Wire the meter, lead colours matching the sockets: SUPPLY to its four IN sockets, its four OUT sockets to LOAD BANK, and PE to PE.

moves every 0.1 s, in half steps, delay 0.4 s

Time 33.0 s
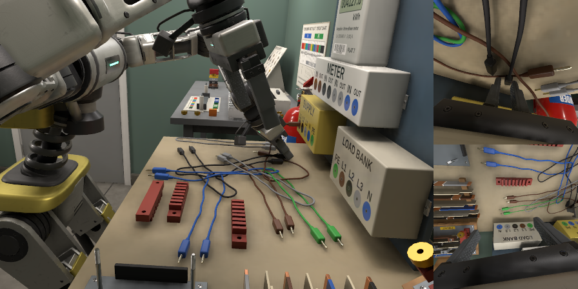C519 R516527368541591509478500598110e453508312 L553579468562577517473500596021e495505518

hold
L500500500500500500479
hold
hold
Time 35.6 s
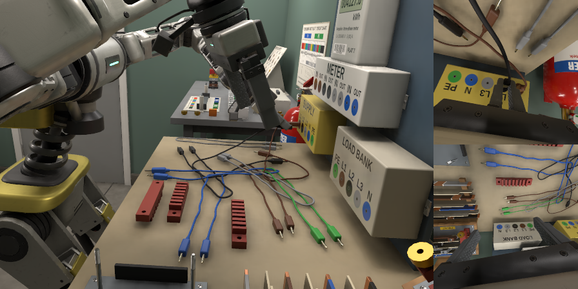C519 R516527368541591509478500598110e453508312 L555563485578563497504500600012e478500543

L516500498
L523500498e510492486
L529500499
L530500498
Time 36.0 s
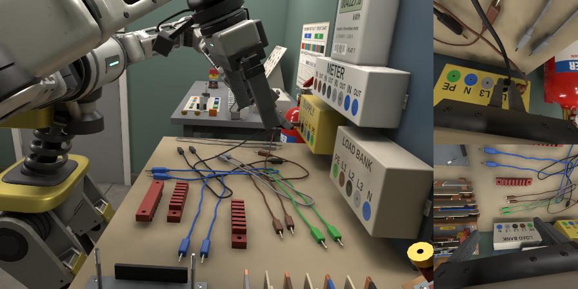C519 R516527368541591509478500598110e453508312 L557563485577564497504500600012e479500543

L532500500
L526500499
L522500499
hold
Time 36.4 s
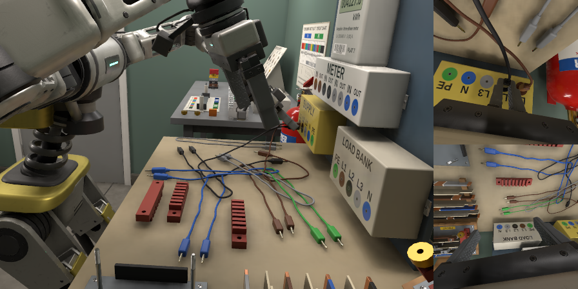C519 R516527368541591509478500598110e453508312 L561563485576565497504500600012e480498540

hold
L507500500
L498500501
L496500501
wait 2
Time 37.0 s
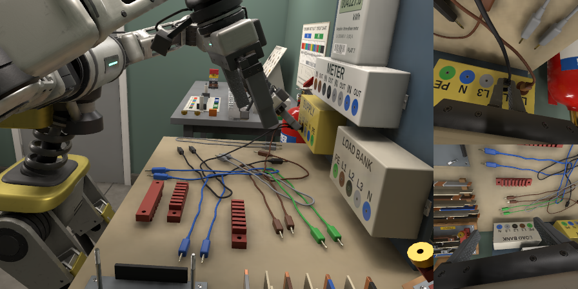C519 R516527369541591509478500598110e453508312 L563563485576565497504500600012e481499539

L497498500500500500510
L497498500500500500509
hold
hold
